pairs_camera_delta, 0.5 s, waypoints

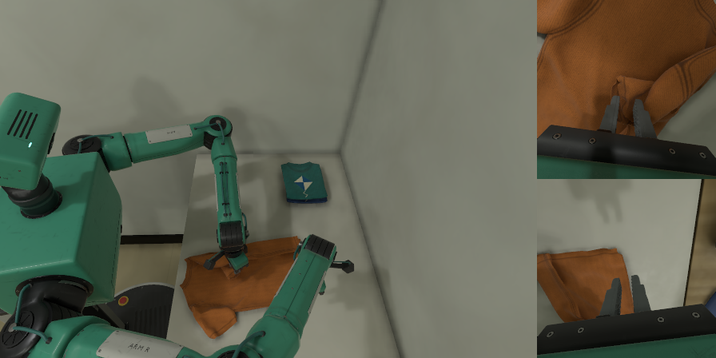R 112 319 907, -4 67 74, 14 74 -66, 16. L -116 301 1053, -4 67 74, -57 -63 53, 22. Base. Camera 1018, 4 -68 -73

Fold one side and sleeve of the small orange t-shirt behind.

R: position x=+0 y=+0 z=+0 | L: position x=-1 y=+8 z=+7 rotation rx=-0.3 ry=+0.2 rz=-0.2 | base forward=+0 left=+0 turn_left=+0.0
